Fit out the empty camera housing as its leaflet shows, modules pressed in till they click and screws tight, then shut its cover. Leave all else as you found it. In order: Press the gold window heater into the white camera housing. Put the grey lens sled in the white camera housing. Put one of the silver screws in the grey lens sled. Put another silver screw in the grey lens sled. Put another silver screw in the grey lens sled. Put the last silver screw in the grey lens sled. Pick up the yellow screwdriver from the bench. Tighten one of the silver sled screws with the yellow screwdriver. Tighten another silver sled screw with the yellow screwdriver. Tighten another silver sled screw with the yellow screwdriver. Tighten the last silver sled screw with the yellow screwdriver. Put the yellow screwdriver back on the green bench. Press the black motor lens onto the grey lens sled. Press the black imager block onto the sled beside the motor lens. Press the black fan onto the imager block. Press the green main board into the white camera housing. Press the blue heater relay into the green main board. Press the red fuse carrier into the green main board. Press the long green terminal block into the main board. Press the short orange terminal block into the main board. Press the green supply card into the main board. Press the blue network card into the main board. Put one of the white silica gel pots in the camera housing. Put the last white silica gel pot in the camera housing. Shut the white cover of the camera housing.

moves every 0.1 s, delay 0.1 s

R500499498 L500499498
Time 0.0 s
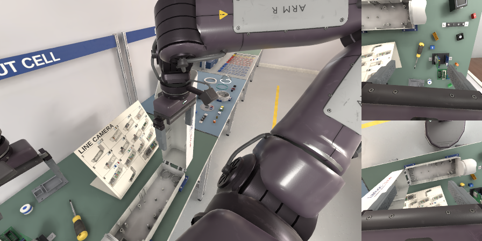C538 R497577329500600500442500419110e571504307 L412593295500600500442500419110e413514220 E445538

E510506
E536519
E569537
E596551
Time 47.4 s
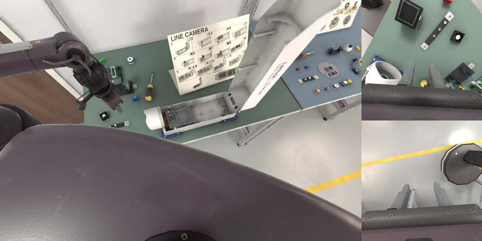C566 R631640200500600500402500483050e595514166 L430646326501600500424501565029e378548284 E520566

L474542494500503501500
L484541497
L492532498501501500500
L497521498
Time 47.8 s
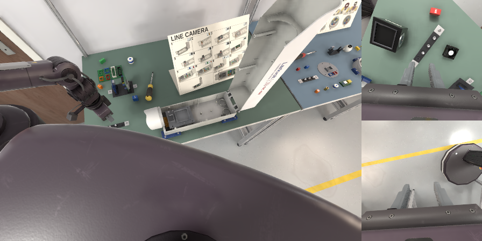C566 R631640200500600500402500483050e596514166 L418663324500600500428500569029e377548282 E520566

L499510499
L499502498500500500500
L500499499
hold
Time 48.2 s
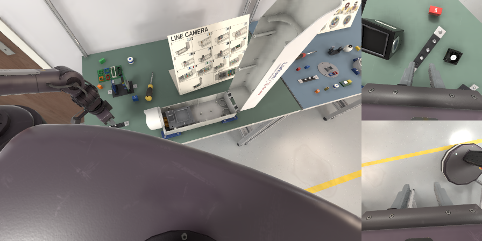C566 R631640200500600500402500483050e596514165 L417669323500600500428500570029e378549284 E520566

hold
hold
L500509500
L500519500
L499524499
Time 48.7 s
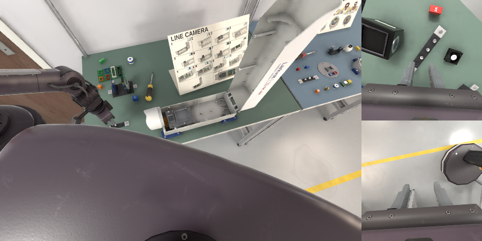C566 R631640200500600500402500483050e596514166 L417671324500600500428500569029e378550286 E520566

L499524499
L500520499
L500514499500500500471
L500507499
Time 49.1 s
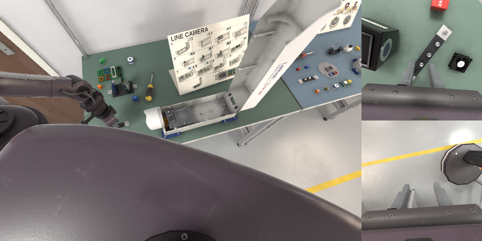C566 R631640200500600500402500483050e596514165 L417681324500600500428500570029e382553292 E520566

hold
hold
hold
hold
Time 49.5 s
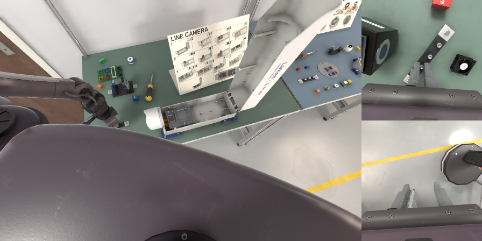C566 R631640200500600500402500483050e595514165 L417683324500600500428500570008e382554293 E520566

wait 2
L499489499
L500477499
L502465499
L505455500
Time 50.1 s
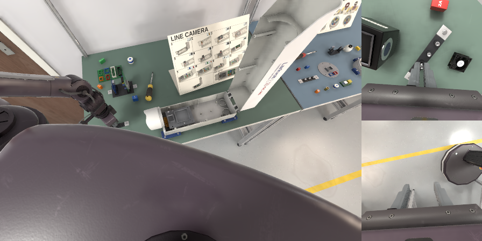C566 R631640200500600500402500483050e596514165 L417678324500600500428500570008e381552290 E520566

L509447501
L515444503
L527450506
L539460509
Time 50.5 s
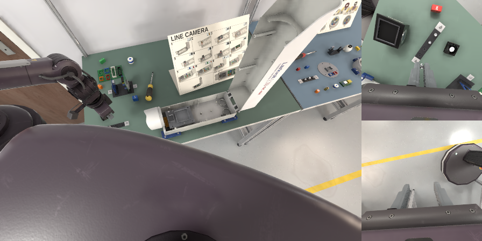C566 R631640200500600500402500483050e596514166 L422656325500600500428500570008e377547281 E520566

L550477513
L557492515
L560498515e534508556
L560499514
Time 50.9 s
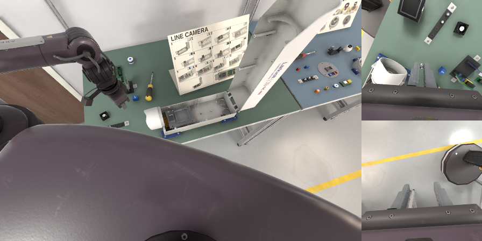C566 R631640200500600500402500483050e596514166 L443644330500600500428500570008e383550296 E520566

L560499513
L559500511e548505543
L559499513e554496540
L558499514e558490535
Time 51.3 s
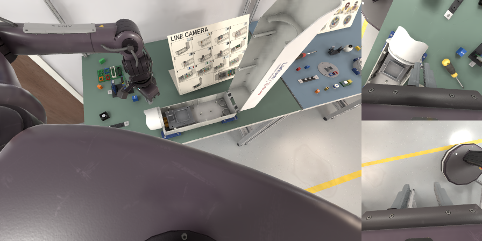C566 R631640200500600500402500483050e595514165 L470644336500600499428500570008e403553317 E520566

L558501514e559495528
L556506514e556503520
L547522511
L535539508
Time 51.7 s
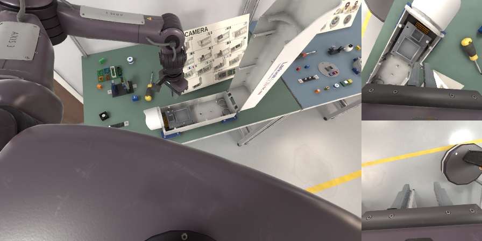C566 R631640200500600500402500483050e595514165 L496646343500600499428500569008e428551330 E520566

L522547505
L512547503
L504537501
L499524500
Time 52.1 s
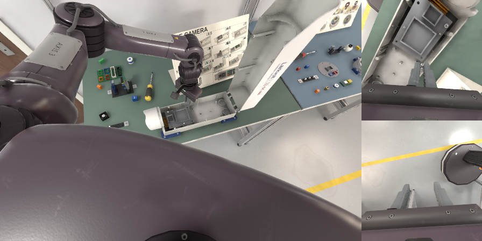C566 R630640200500600500402500483050e594514165 L508665345500600499428500569008e444562331 E520566

L497512499
hold
hold
hold
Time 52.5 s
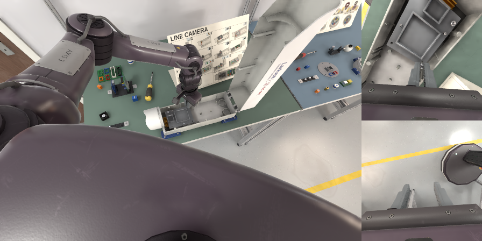C566 R630640200500600500402500483050e594514165 L508672345500600500428500570008e445566330 E520566

hold
hold
hold
L498500500
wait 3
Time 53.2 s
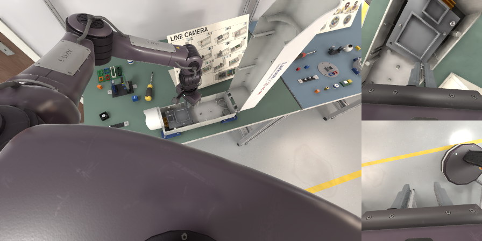C566 R630640200500600500402500483050e595514165 L508672346500600500428500570008e445566330 E520566

L499500499
L500501499
L500503499
L499504499
L499505500
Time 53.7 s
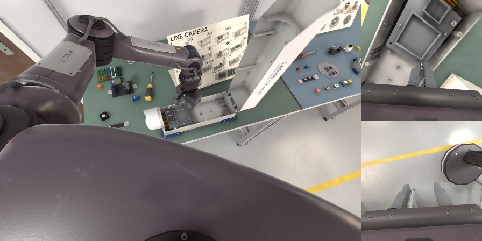C566 R630640200500600500402500483050e594514165 L508673345500600500428500570008e446566330 E520566

L499505500
L499504499
L499504499
L499504499
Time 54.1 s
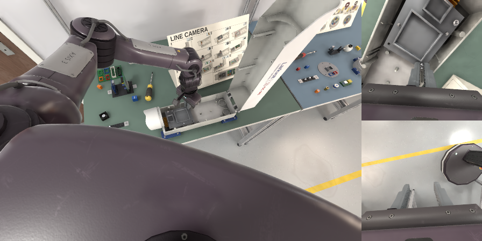C566 R630640200500600500402500483050e594514165 L508675346500600500428500569008e446567329 E520566

hold
hold
L499500499500500500510
L499500499500500500506
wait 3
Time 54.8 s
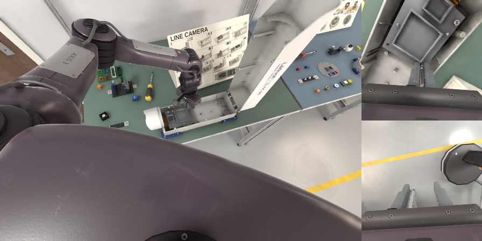C566 R630640200500600500402500483050e595514165 L508676346500600500428500570008e447568329 E520566

hold
L499497500
L499489500
L498478500
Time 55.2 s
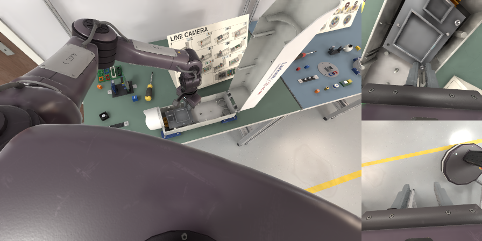C566 R630640200500600500402500483050e594514165 L508676345500600500428500570014e447568329 E520566

L495464498
L492453497
L486447496
L477446495500500500504e473467501
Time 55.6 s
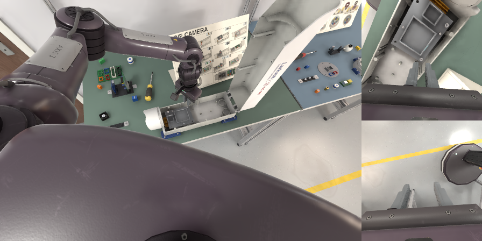C566 R630640199500600500402500483050e594514165 L507661345500600500428500570014e441561331 E520566

L462459491e463468496
L448475487500500500509e453474489
L440489484e447484482
L438497483499500500504e445495476
